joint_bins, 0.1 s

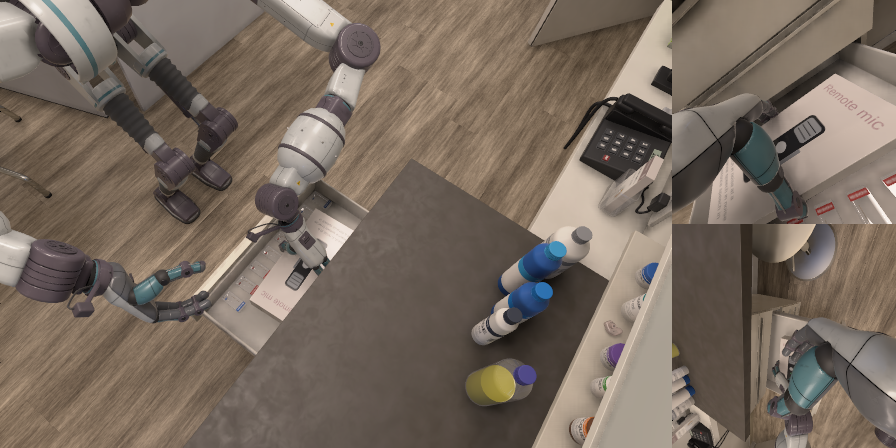R joints 46 108 -24 119 129 -30 112, 666 -411 897, 51 84 -19, 17 -32 -93, 84, tips 21 6 153, 30 110 154, 6 110 154. L joints 108 14 -100 94 33 -76 93, 735 -149 559, -3 0 -100, -100 0 2, 119, tips 22 25 145, 30 -140 147, 6 -138 150. Torso joints 252. Camera 1000 -509 1773, -20 38 -90, 81 58 6

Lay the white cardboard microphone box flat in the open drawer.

128 128 128 128 128 128 128 182 128 128 128 128 128 128 128 128 128 126 128 128 124 127 131 126 255 128 128 128 128 128 128 128 128 128 128
